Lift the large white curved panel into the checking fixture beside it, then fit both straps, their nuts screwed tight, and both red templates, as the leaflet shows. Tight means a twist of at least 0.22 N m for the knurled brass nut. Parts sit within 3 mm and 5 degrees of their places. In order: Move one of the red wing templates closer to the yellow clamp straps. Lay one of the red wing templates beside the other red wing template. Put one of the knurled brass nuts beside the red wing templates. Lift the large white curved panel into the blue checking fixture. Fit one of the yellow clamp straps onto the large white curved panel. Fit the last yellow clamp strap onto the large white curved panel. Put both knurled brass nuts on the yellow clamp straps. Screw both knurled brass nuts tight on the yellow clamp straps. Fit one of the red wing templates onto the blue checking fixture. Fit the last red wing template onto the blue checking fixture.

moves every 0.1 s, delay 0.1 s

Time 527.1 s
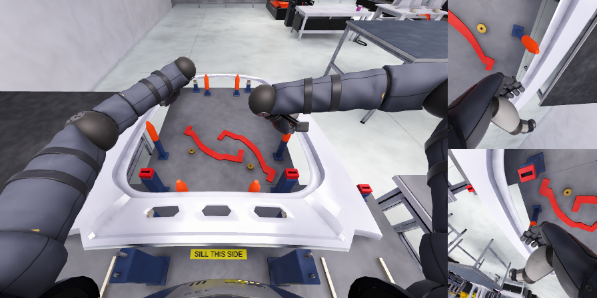C550 R565584355582513555487599497062t515508624i520585625m504586625r487586622l474583611e599531301 L428588401419516556486401508062t515492624i521415625m504415625r487414622l473413610e419564313 E500550

R522489489506504528500i501499500 L480486468507495472500l500500499
R522490490506506528500m500499500r500499500 L480487469507493472500m500501500
R522491492505508528500t500501500i500498500 L480488471506491473500t500499500l500501500
R523491493504509528500i500499500m500499500r500499500l500500499 L481489472504490473500t500496500i500502500r500501500
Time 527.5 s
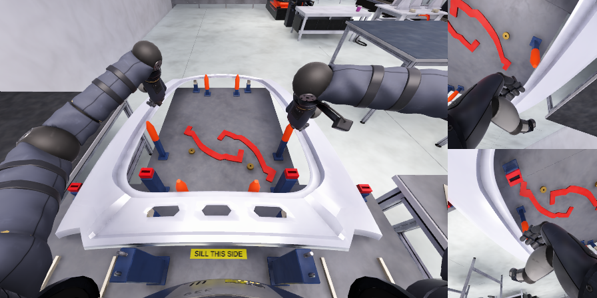C550 R574581351575541552448585509061t515509624i521584625m504585625r487585622l472588610e619535285 L420584388427543553447416496061t515491624i521415625m504415625r488415622l473412609e399568304 E500550

R523491493504510527500i500499500l500499500 L480489471504489473500t500499500i500501500
R523491492503511526500t500501500m500499500r500499500l500500499 L480489470503487473500t500497500i500501500m500501500r500501500
R523491491502512526500i500499500l500499500 L480489470503486474500t499500500i500501500l500501500
R523492492501514525500t500504500i500498500m500499500r500499500l500498500 L479489472502485475500m500502500r500501500
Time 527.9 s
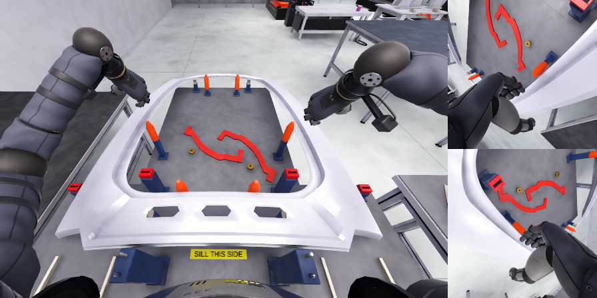C550 R584578348560567544421556523059t515510624i521583625m504584625r487584622l472587609e630541267 L412580375442568545420444480057t515488624i521417625m504416625r488416622l473414609e386572292 E500550

R523492493500515525500t500501500i500499500 L479489472500484475500m500501500l499501500
R523492493499516524500t500503500i500498500m500499500r500499500l500498500 L480490472499483476500i500501500m500501500r500502500e477501470
R523492492498517523500t499500500i500499500l500499500 L480490472498483477500t500499500r500501500l500501500
R523492492497517523500t499500500m500498500r500498500l500499500 L480490472497483477500t501497500i500502500m500501500r500501500l500501500
